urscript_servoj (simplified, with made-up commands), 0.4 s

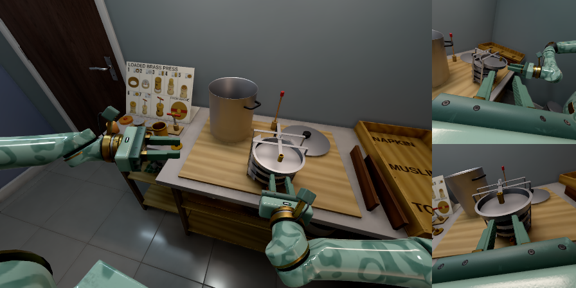R joints 71 23 -110 121 16 -114 -40, 471 -32 998, 96 16 -22, 16 -99 1, 32. L joints 77 97 -96 131 -163 -30 68, 381 240 1113, 50 -86 -14, -87 -50 1, 36. Torso joints 369. Base. Camera 132 31 1411, 68 27 -68, 37 -93 0
right: servoj([1.2436, 0.4056, -1.9150, 2.1143, 0.2853, -1.9979, -0.6965])
right: rq_move(181)
left: servoj([1.3413, 1.6889, -1.6793, 2.2826, -2.8497, -0.5164, 1.1824])
left: rq_move(171)
set_torso([0.369])
set_base([0.000, 0.000, 0.0000])

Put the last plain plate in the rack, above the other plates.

right: servoj([1.3388, 0.3702, -1.9319, 1.9749, 0.2934, -1.8241, -0.7151])
left: servoj([1.3416, 1.6896, -1.6773, 2.2827, -2.8514, -0.5168, 1.1861])
set_base([0.000, 0.000, -0.0001])
